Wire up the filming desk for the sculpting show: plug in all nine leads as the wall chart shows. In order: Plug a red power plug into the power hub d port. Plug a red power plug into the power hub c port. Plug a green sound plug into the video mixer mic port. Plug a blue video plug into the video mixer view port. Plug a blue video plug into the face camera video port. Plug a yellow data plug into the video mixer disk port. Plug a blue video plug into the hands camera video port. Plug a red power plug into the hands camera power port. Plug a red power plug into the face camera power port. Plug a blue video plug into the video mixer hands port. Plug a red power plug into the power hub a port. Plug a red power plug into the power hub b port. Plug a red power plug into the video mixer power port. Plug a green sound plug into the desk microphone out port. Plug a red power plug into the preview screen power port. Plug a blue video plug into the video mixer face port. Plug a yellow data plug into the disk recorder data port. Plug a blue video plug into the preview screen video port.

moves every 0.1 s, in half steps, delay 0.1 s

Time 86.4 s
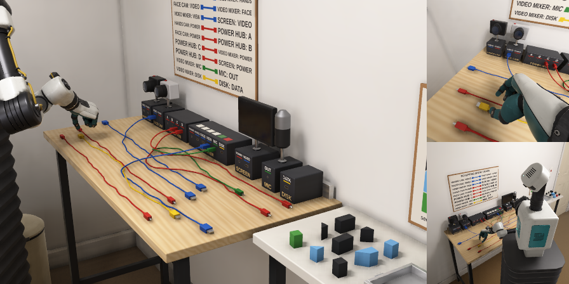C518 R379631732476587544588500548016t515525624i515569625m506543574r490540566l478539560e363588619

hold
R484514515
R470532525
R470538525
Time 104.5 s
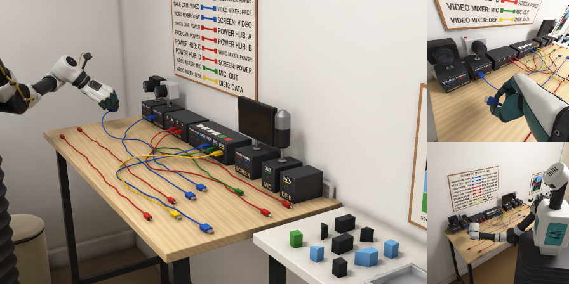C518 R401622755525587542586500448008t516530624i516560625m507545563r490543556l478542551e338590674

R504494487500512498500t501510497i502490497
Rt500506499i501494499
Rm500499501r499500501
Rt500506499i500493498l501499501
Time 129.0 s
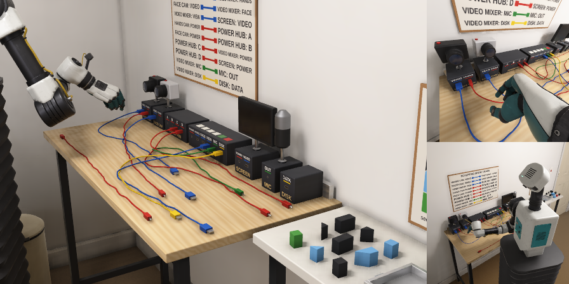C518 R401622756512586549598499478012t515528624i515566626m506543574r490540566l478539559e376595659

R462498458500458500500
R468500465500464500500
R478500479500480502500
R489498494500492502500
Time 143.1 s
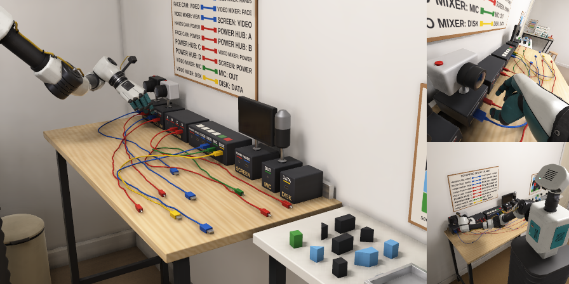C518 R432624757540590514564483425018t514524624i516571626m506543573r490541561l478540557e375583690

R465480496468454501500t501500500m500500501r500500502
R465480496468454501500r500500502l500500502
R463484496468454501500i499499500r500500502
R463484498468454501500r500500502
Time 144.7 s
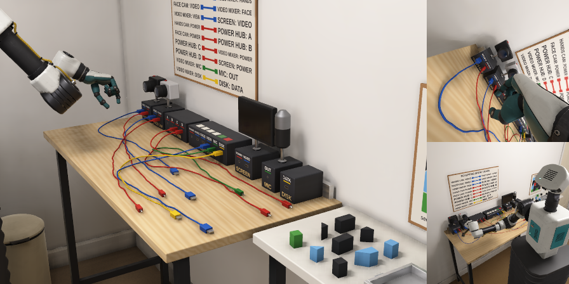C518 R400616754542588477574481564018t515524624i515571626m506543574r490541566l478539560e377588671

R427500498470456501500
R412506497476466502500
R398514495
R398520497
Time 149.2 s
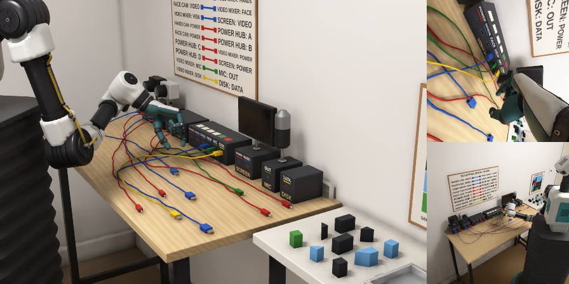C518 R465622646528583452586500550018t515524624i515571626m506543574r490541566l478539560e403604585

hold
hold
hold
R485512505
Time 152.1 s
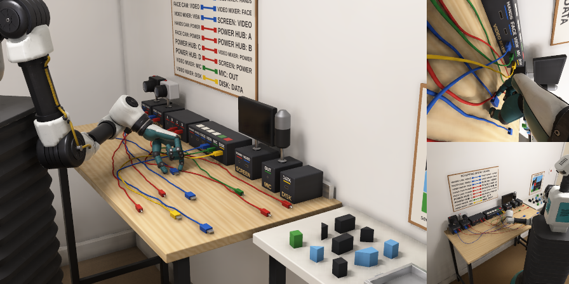C518 R462641644521582447593500538018t515524624i515570625m506543574r490541566l478539560e398605587

hold
R498498500t500505500i501490501
hold
Ri500494500
Rt500504500i500496499
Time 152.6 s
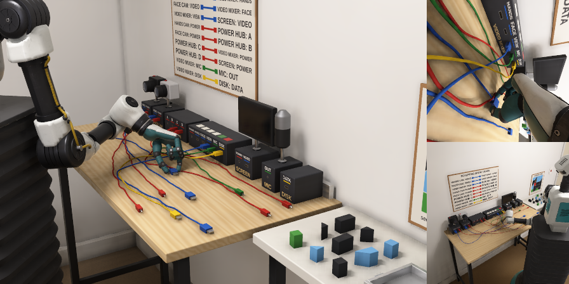C518 R462641644522582447593500538010t515528624i516563626m506543574r490541566l478539560e398605587

Rt500504500
Rt500500499
Rt500506498i501492498m500500499l501500499
Rt501511497i502486496m500500497r500500497l501500497
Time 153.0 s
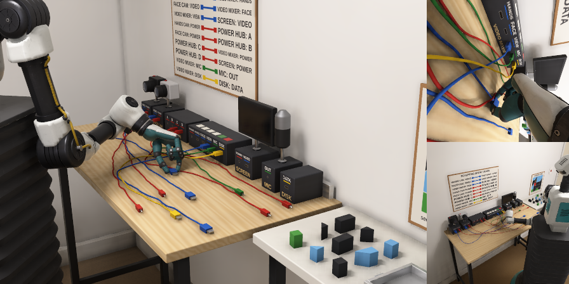C518 R462641644521582447593500538009t515529624i515562626m506543574r490541566l478539560e398605587

Rt502515496i503484495
Rt501512497i502487496m500500497r500500497l501500497
R498484502500498500500t501507499i501492498m500500497r500500497l501500497
R497458505500496500500t501506499i501493498m500500497
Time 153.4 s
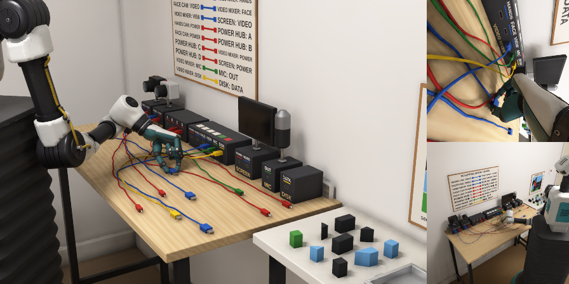C518 R462641644521582447593500538007t515530624i516560626m506543570r490541562l479539556e398605587

R497436509502484500500m500500497r500500497l500500498
R497428517500464500500m500500497l500501498
R496434523500448500500r499501498
R497448527500442500500i501494498l500501500
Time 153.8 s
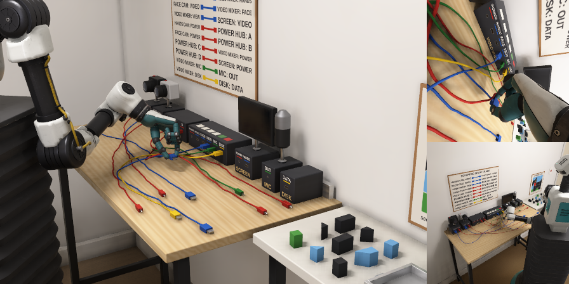C518 R462628647531582452584500554008t515529624i516560626m506544567r490540559l479540553e398605586

R497460529500442500500i501493498r500501500
R497468529500442500500t500508498i501492498m500501499r500501500l500501500
R497474531500442500500t500510497i501490497r500501499l500501499
R498478533500442500500t500511497m500501498r500501498l500501498
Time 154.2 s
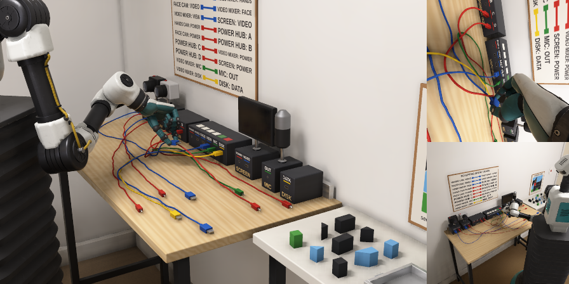C518 R463621654548582469554500584008t515529624i516560626m506544566r490542559l479541553e401604579

R500484535500442502500t501511497i502489496
R500488536502442502500m500500498r500501498
R500490536502442502500
R503494538500442502500t502513497i502487496
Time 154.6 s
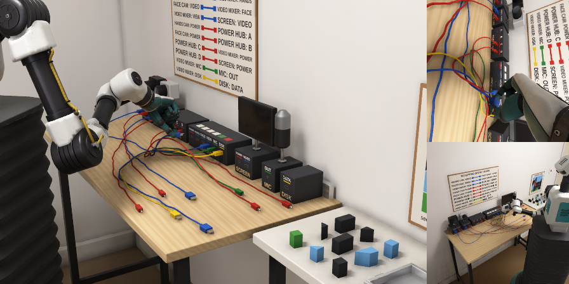C518 R463618662556583492514500599008t515530624i516560625m506545563r490543556l478542551e412600571

R505498542500440502500t502515496i502486495
R506502546500442502500i502485495
R510508555500444502500t502514496i502486495
R515518566500450502500t502513497i501487496
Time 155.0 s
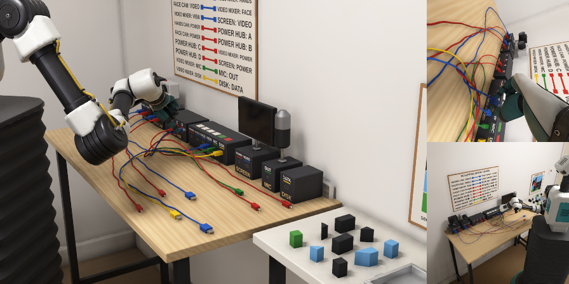C518 R465619674553583518466501594007t515530624i517560626m506545563r490543556l478542551e430591568

R522532571500464502500t502512497i501488496
R526548571502482502500t502511497i501489496
R524554557t501509498i501491497
R520548535t501508498i501492498
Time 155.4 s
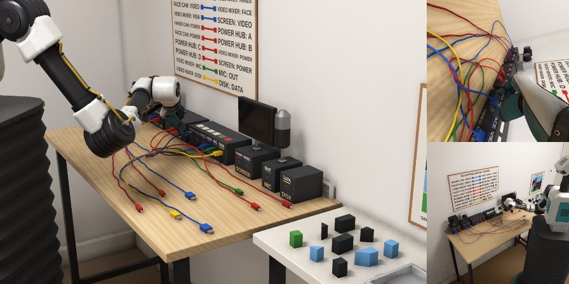C518 R470628688548583527451500587008t515530624i516560625m506545563r490543556l478542551e428593583

R513532516m500500501
R505514505t501507498i501493498r500500501
Rt501506499i501494499m500500502r500499502l500499501
Rt501505499m500500503r500499503l501499502
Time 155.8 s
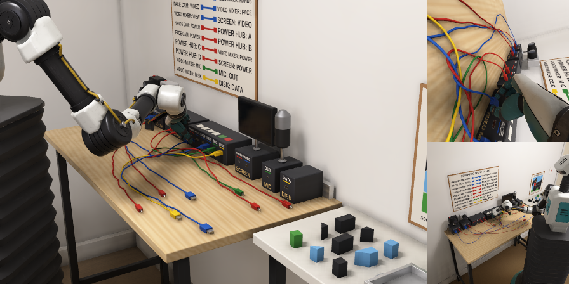C518 R472633690548583527451500587008t515529624i516560626m506545564r490543557l478541552e427594586

Ri501495498l501499502
R498496500m500499503r500499502l501499502
Rt501504499i500496499r500499502
Rt501506499i500495499m500500502l500500502
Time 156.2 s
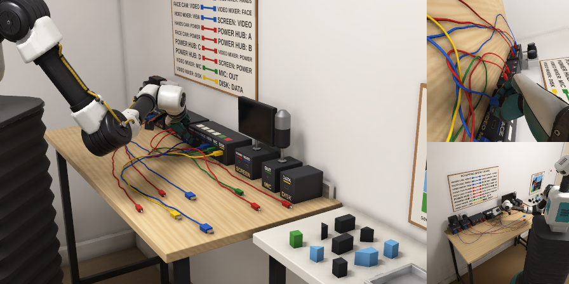C518 R472633691548583528451500587008t515529625i516560626m506544568r490541560l479540554e427594586

Rm500500501l500500501
hold
hold
R498496498
Rt501505499i501495499
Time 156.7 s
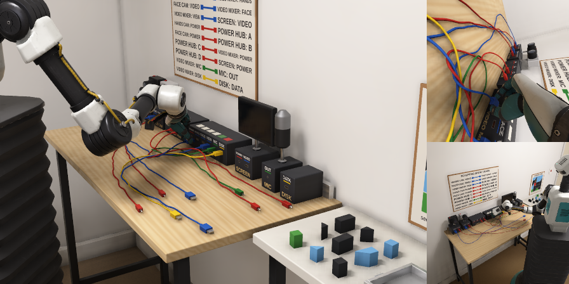C518 R472633691548583527451500587008t515529625i515560626m506544569r490541561l479540555e427594586

Rt501504499i501496499r500500501
R498496500t501503499m500500501l500500501
Ri500497499m500500502r500500502
Rm500500502l500500502
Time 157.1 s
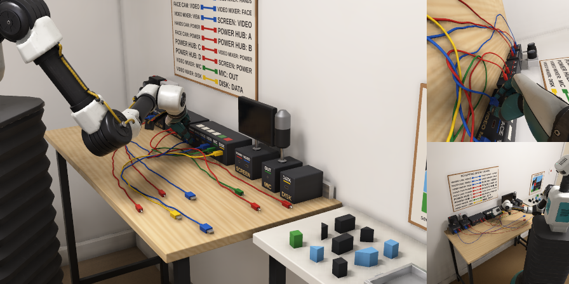C518 R472633690548583527451500587008t515529625i516560626m506544569r490541561l479540556e427594586

R498496500498500500500t501505499i500497499
R498496502496502503500t501506499i501495499l501500500
R499498504497504505500m500500499r500500499l501500499
R499498504499506506500m500500498r500500498l500500498
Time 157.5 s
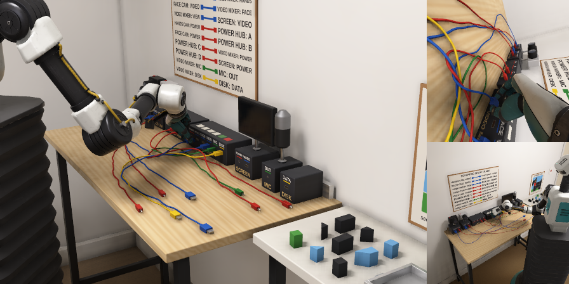C518 R472633690548584526452500588008t515529625i516560626m506544571r490541563l479540557e427594587

R501496504499504504500
R503496504498502502500
R505496503t501505499
R505496503t501504499i500496499
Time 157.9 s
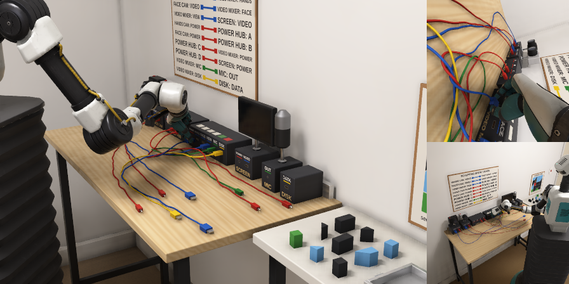C518 R473633691546586524454500589008t515529625i516560626m507544569r491541561l478540555e427594589

R505496503i500497499m500500501r499500501l501500501
R505496503t501503499
R505498503t500503499m500500502r500500502l500500502
R502498502t499505499i500496499
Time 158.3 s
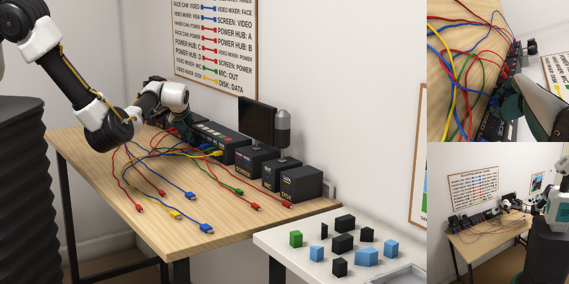C518 R474633692546586524454500589008t516529625i516560626m507544570r490541562l479540556e428593590

Rt499507499i500495499m499500500r501500500l501500500
Rm500500499r500500499l501500499
Rt500505499i501494498m500500498r500500498l500500498
hold
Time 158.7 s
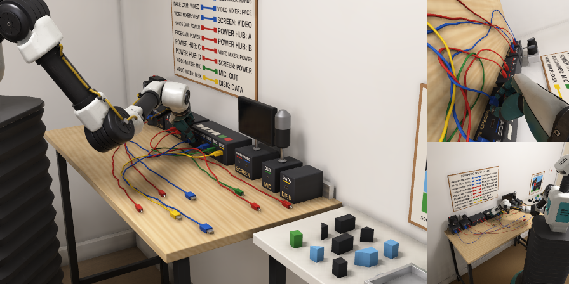C518 R474633692546586524454500589008t515529625i515560626m506544570r491541563l479540557e428593591

hold
Ri501496499
hold
hold
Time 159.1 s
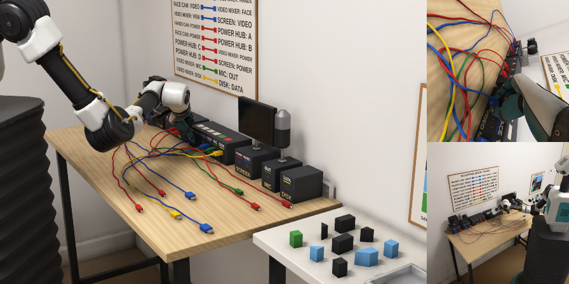C518 R474633692546586524454500589008t515529625i516560626m506544569r490541561l478540555e428593591

Rt500508498i501493498
R502496502500494500500t500513496i501489496m500500498r499501499l501501499
R506494501500490500500t501516495i502485495m500500497r499501498l501501498
R509494503500490500500t501517495i503484494m500500497r500500497
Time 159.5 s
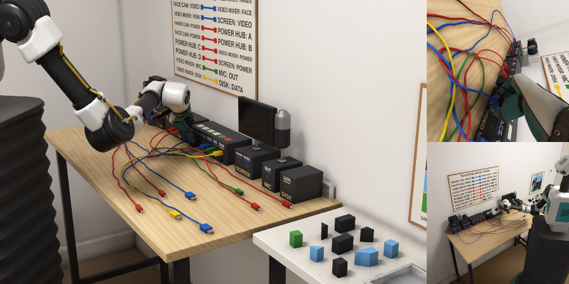C518 R474633692545586524453500588007t515529624i516560626m506544568r490541561l479540555e429593591

R511496504500492498500t500520494i503481493m500500497r500501497l500500498
R513496506t500523492i503478491l500500498
R513498506t500526490i504475489m500501498r500501498l500501498
R515498507t500528489i505473487r500501498
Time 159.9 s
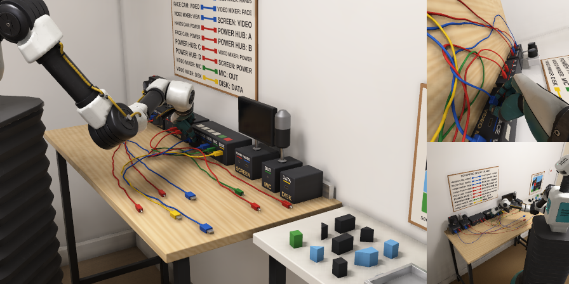C518 R475632693544586527448500585006t517530624i516559625m506544565r490542557l478541552e431591591

R515498507t500530487i506470485m500501499
R514498508
Rm500500499
Rt498530488
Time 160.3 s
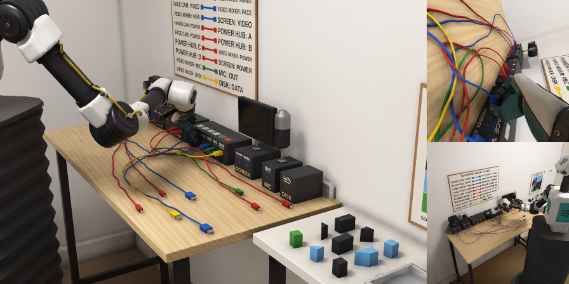C518 R476632693543586527448500585006t518531624i516559626m507545563r490543556l478542551e431591593

hold
Rt498523492i504476490
R502496500t499508498i501492498
R496496499t500499500i500501500
R496496499t500497500i500503500
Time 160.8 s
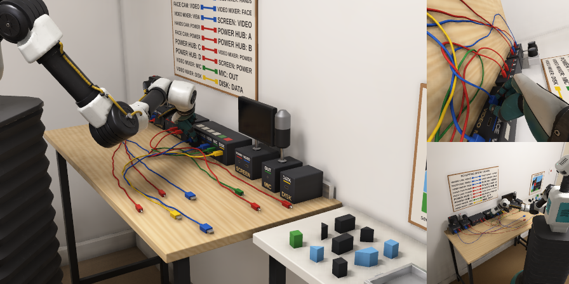C518 R476632693544586527448500585007t518530624i516561626m507545563r490543556l478542551e431591592

R493492497t500495500i500504500
R483472483t499495500i500507499m500498503r500498504l500498504
R472450464500504500500t498498500m500499507r500499504l500499503
R467444437500524500500i499503500r500498507l501498505
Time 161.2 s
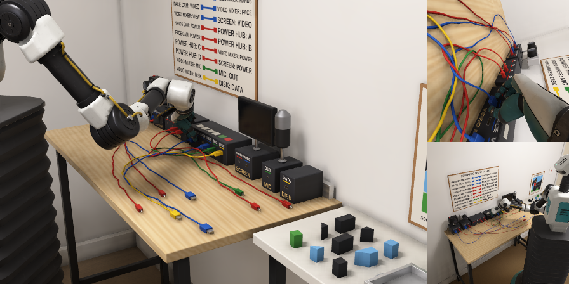C518 R475630692544586527448500585014t518526624i516565626m507544563r490542557l478541552e431591589

R465446415500544498500t498501500i499500500m500500506l500500503
R465458405500554498500m500500505r500499505l500500503
R469468404500558498500m500499503r500500502l500500502
R476478407500560498500m500500502r500500502
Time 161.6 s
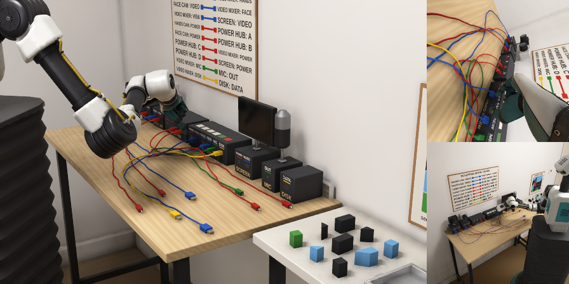C518 R468620675550585514472500596015t515526624i515568625m507543572r490540564l478540557e431591571

R480484408499560496500l500500501
R482490408497560496500
R482494408497560496500l501500501
R484498407497560496500l501499501
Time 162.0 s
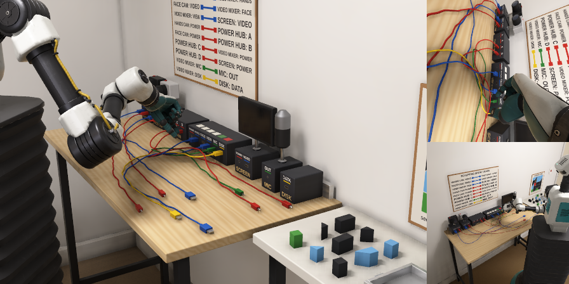C518 R464616654553585492515500599015t515526624i515568625m507543573r490540566l478540559e424592558

R486502409498558498500
R488506407498560498500
R488508409497560496500
R489516411497560496500
